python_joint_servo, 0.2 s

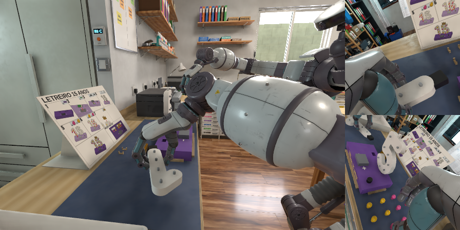R joints 133 71 -90 112 96 -61 2, 697 -296 217, 1 0 -100, 76 64 1, 45, tips 21 25 153, 34 90 155, 9 91 154. L joints 97 57 -65 112 43 -80 73, 789 279 86, 11 -8 -99, -94 -33 -8, 39, tips 21 -28 153, 34 -87 154, 9 -87 154. Torso joints 388. Base. Camera 683 716 354, 12 -96 -27, -99 -13 0
right.servo_j([2.314, 1.231, -1.576, 1.950, 1.680, -1.068, 0.030])
right.gripper.move(0.045)
right.move_thumb(0.021, 0.025, 0.153)
right.move_index(0.034, 0.090, 0.155)
right.move_middle(0.009, 0.091, 0.154)
left.servo_j([1.694, 1.002, -1.126, 1.961, 0.754, -1.392, 1.275])
left.gripper.move(0.039)
left.move_thumb(0.021, -0.028, 0.153)
left.move_index(0.034, -0.087, 0.154)
left.move_middle(0.009, -0.087, 0.154)
torso.move(0.388)
base.move(0.000, 0.000, 0.000)

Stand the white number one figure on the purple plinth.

right.servo_j([2.313, 1.231, -1.577, 1.950, 1.679, -1.067, 0.030])
right.move_thumb(0.021, 0.025, 0.154)
right.move_index(0.034, 0.090, 0.154)
right.move_middle(0.009, 0.090, 0.154)
left.servo_j([1.763, 0.989, -1.155, 2.048, 0.688, -1.431, 1.209])
left.gripper.move(0.024)
left.move_thumb(0.023, -0.043, 0.150)
left.move_index(0.033, -0.080, 0.153)
left.move_middle(0.009, -0.079, 0.152)
